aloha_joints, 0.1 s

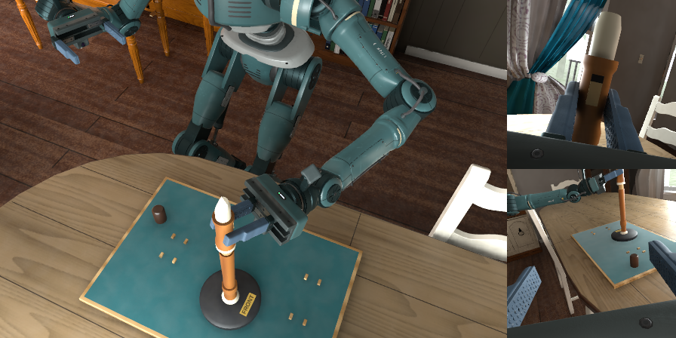R joints 10 33 8 121 -69 74 -50, 392 -150 250, 19 98 -7, 98 -19 7, 110. L joints 36 66 -37 90 -131 -15 23, 628 389 291, 91 -32 27, -33 -94 0, 25. Torso joints 304. Base. Camera 870 597 846, -51 -34 -79, -56 83 1
[0.623, 1.155, -0.641, 1.563, -2.288, -0.270, 0.395, 0.23, 0.173, 0.571, 0.135, 2.118, -1.202, 1.286, -0.881, 1.00, 0.304, 0.000, 0.000, 0.000]

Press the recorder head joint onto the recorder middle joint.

[0.610, 1.147, -0.642, 1.554, -2.288, -0.287, 0.386, 0.00, 0.173, 0.571, 0.135, 2.118, -1.202, 1.286, -0.880, 1.00, 0.304, 0.000, 0.000, 0.000]
